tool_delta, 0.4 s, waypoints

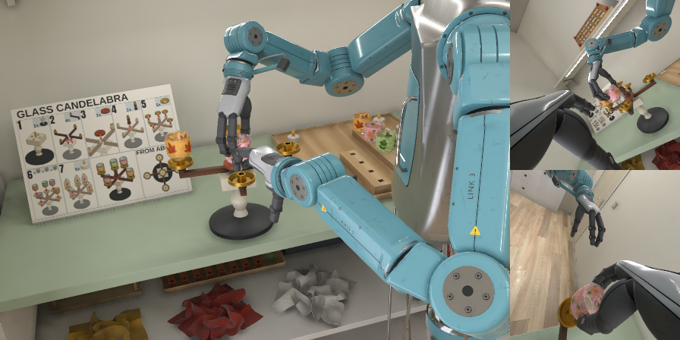R -75 500 1150, -1 100 0, -41 0 -91, 51, tips 15 13 124, 24 79 125, 7 79 125. L -34 509 961, -30 83 48, 44 56 -70, 96, tips 15 12 123, 21 -106 124, 4 -106 125. Base. Camera 763, -3 44 90, 100 8 0

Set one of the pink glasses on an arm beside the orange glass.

R500499510500501500485t501510499i499494499m500495499 L500500500 B500500500
